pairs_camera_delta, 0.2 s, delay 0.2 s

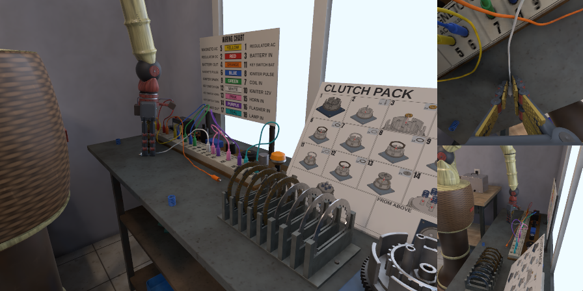R -251 16 961, -7 95 29, 20 30 -93, 12. Camera 330, -3 -95 -31

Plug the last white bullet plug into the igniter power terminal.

position x=+0 y=-9 z=-2 rotation rx=+0.1 ry=-0.1 rz=+0.1 grip=-12
